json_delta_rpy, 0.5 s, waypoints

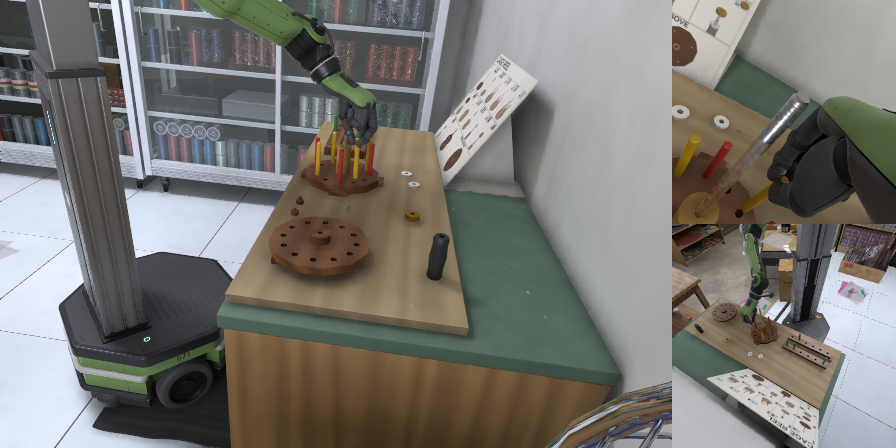R 327 -521 872, 4 -7 -100, 56 -82 8, 0, tips 15 39 124, 24 54 125, 6 54 125, -11 43 56. Base. Camera -276 -1229 1169, 55 69 -48, 80 -59 7

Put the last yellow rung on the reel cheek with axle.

{"arm": {"position": {"x": 0.6, "y": 1.5, "z": -16.0}, "rotation": {"roll": 0.9, "pitch": 0.5, "yaw": 0.5}, "thumb": {"thumb_x": 0.6, "thumb_y": 6.8, "thumb_z": -2.2}, "index": {"index_x": -1.1, "index_y": -4.4, "index_z": -1.7}, "middle": {"middle_x": -0.1, "middle_y": -3.4, "middle_z": -1.5}, "ring": {"ring_x": 0.0, "ring_y": 0.0, "ring_z": -0.1}}}
